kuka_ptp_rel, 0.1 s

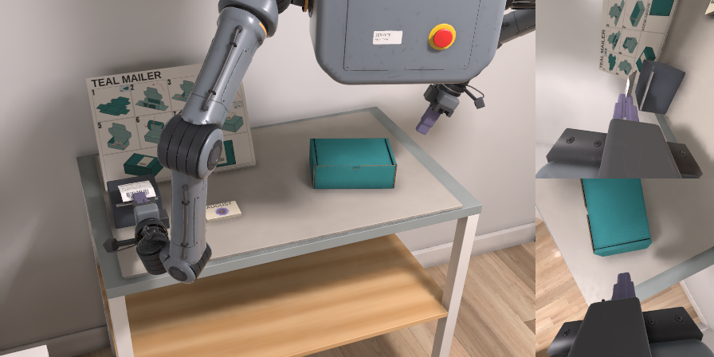R joints 71 56 -112 111 -37 -6 46, 363 -185 155, 1 43 -90, 100 -3 0, 0. L joints -51 25 -9 66 71 45 -16, 92 534 132, 96 29 0, 0 0 -100, 0. Torso joints 686. Base. Camera -1185 290 1016, 84 -3 -55, -4 -100 0

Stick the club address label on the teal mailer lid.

R: PTP_REL {A1 -0.05, A2 -0.06, A3 0.00, A4 0.03, A5 0.04, A6 -0.05, A7 0.05}
L: PTP_REL {A1 -0.79, A2 0.43, A3 -2.46, A4 4.15, A5 0.08, A6 -2.12, A7 -3.82}
L: GRIP(0.0)
